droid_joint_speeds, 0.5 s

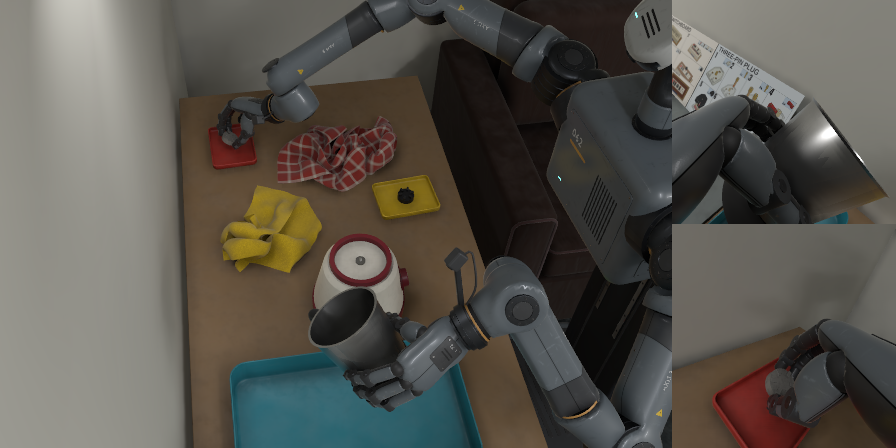R joints 89 73 -121 68 -126 34 -57, 686 -524 38, 44 2 -90, 40 -90 18, 26, tips 17 26 123, 26 70 125, 6 67 124, -14 43 56. L joints 26 39 -5 133 19 -94 101, 589 244 310, 61 -49 -62, -62 -78 1, 90, tips 16 24 117, 27 -83 125, 6 -82 126, -16 -83 122. Torso joints 590. Camera 769 745 1241, -16 -62 -77, -97 24 1

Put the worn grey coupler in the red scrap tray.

[-0.06, -0.04, 0.01, -0.03, -0.05, -0.01, 0.06, 0.88, 0.001, 0.003, -0.002, 0.000, -0.004, -0.002, 0.000, 0.000, 0.000, 0.000, 0.000, 0.000, 0.00, 0.00, 0.00, 0.00, 0.00, 0.00, 0.00, 0.21, 0.000, 0.000, 0.000, 0.000, 0.000, 0.000, 0.000, 0.000, 0.000, 0.000, 0.000, 0.000, 0.000]
